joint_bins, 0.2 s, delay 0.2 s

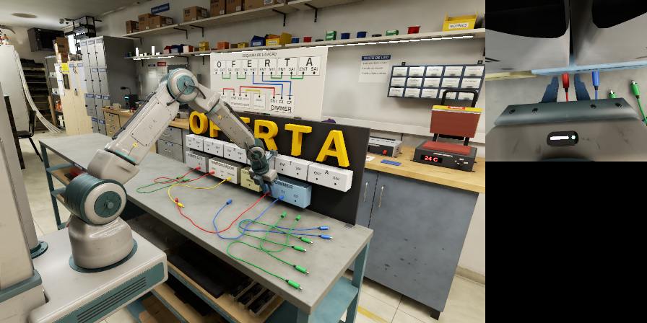R joints -3 40 -19 97 43 22 -44, 689 -99 915, 45 -2 -89, -3 -100 0, 30. Torso joints 519. Base. Camera -177 -680 1363, 73 61 -29, 65 -76 2

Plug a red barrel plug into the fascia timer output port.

123 117 124 138 125 130 128 71 128 128 128 128
